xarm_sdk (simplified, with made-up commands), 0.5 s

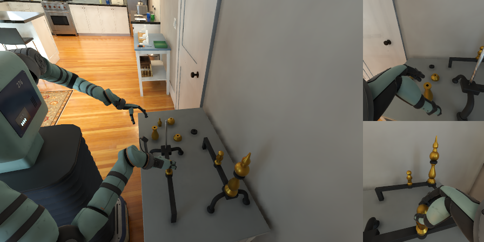R 520 -105 930, 45 50 -74, 75 -67 1, 18, tips 12 24 103, 17 54 104, 3 56 105. L 425 205 950, 32 -56 -77, -87 -50 0, 73, tips 13 3 105, 18 -82 106, 3 -82 106. Base. Camera 401 -538 1552, 27 72 -64, 95 -30 6
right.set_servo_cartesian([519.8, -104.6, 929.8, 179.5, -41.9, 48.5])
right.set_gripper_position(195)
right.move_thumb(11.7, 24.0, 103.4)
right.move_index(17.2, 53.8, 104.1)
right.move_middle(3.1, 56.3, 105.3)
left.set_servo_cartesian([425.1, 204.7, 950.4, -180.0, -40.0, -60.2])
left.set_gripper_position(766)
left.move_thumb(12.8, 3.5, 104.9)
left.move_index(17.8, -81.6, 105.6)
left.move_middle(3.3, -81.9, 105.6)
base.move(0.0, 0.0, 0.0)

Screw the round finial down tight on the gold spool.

right.set_servo_cartesian([517.4, -105.6, 929.8, 179.9, -41.8, 40.8])
right.set_gripper_position(0)
right.move_thumb(17.0, 46.6, 95.1)
right.move_index(16.9, 38.0, 98.3)
right.move_middle(3.9, 43.3, 99.9)
left.set_servo_cartesian([424.8, 204.6, 950.6, -179.9, -40.0, -60.2])
left.set_gripper_position(764)
left.move_thumb(12.8, 3.8, 105.0)
left.move_index(17.7, -81.5, 105.6)
left.move_middle(3.4, -82.1, 105.6)
base.move(-0.1, 0.0, 0.0)
